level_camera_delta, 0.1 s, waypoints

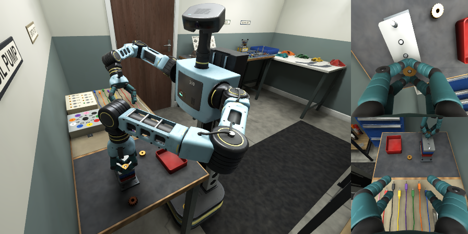R -223 372 681, 34 75 -56, -85 0 -52, 71, tips 19 -44 130, 19 43 131, -19 43 131, -19 -44 131. L -155 465 382, 0 100 0, 97 0 25, 0, tips 20 2 129, 19 -5 131, -19 -2 130, -19 4 130. Base. Camera 546, 3 54 84, 100 -5 0

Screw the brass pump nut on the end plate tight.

R500500500500500500501t500500500i500500500m500500500r500500500 L500499500500547500501t499489494i500523486m500520488r500479487 B500500500
